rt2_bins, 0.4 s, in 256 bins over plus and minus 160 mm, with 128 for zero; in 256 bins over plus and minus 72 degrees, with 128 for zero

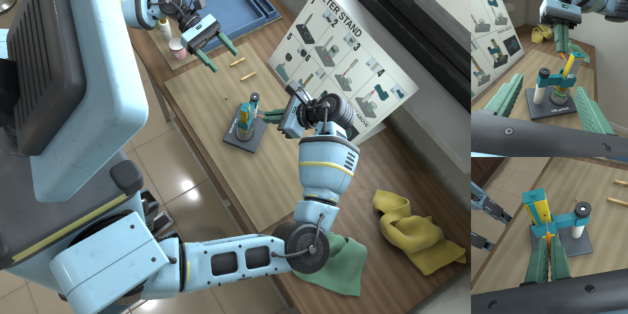R 493 -103 169, -32 65 -70, 87 48 5, 6. L 496 106 202, 13 -96 -27, -99 -13 0, 70. Base. Camera 148 -382 965, 23 28 -93, 79 -61 1

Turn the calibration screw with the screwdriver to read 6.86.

0 127 130 128 128 128 128 255 128 128 128 128 128 128 92 128 128 128
